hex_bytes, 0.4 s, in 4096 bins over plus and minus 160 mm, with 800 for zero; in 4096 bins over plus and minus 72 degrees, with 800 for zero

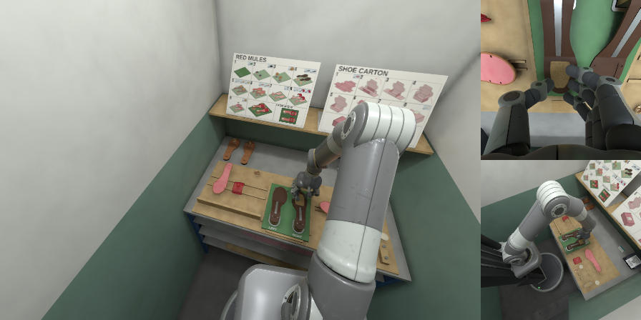R 328 826 519, 0 100 0, -95 0 32, 25, tips 0 -25 174, 30 17 177, 0 24 179, -30 16 177. Base. Camera 1710, 0 73 68, 100 0 0

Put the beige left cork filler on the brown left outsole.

652810729803803A9DC2280081180E8008408078007F480680083D806800800800
